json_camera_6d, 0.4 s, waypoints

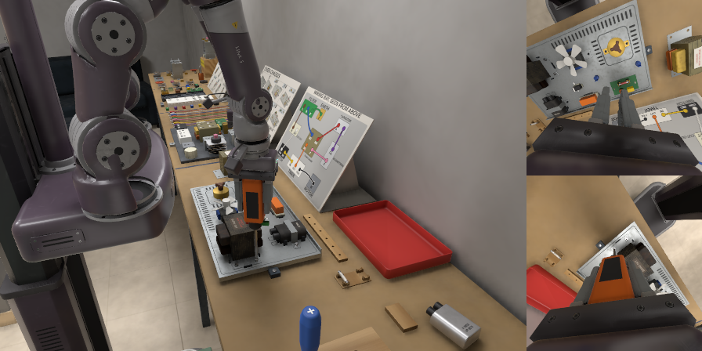R -19 63 794, 2 89 45, -98 -7 18, 46. L -61 -81 1070, 2 89 45, 19 -45 87, 19. Base. Camera 568, -3 -89 -45
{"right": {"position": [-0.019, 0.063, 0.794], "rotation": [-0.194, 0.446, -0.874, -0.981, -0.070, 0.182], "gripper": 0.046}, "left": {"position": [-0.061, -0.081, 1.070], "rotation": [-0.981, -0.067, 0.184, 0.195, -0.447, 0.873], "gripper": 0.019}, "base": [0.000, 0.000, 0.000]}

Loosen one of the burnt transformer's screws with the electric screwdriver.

{"right": {"position": [-0.018, 0.067, 0.796], "rotation": [-0.193, 0.442, -0.876, -0.981, -0.066, 0.183], "gripper": 0.036}, "left": {"position": [-0.061, -0.081, 1.070], "rotation": [-0.981, -0.067, 0.184, 0.195, -0.447, 0.873], "gripper": 0.019}, "base": [0.000, 0.000, 0.000]}
